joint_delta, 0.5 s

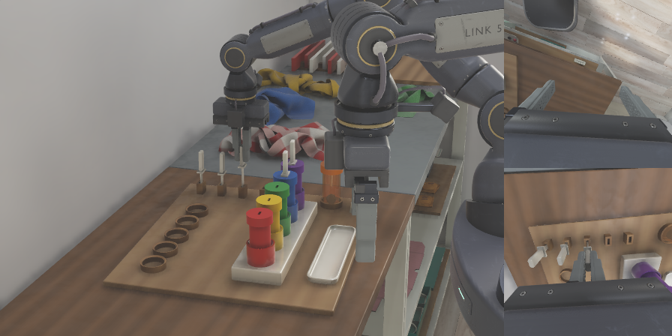R joints 19 45 2 63 -23 67 -87, 573 -406 110, 0 0 -100, -98 21 0, 7. L joints 10 -1 -3 91 -20 85 -12, 361 380 325, 0 0 -100, 0 100 0, 110. Torso joints 586. Base. Camera 415 1267 758, 8 -92 -37, -100 -7 -2

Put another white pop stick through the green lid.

R404384509587495566586499 B500500500
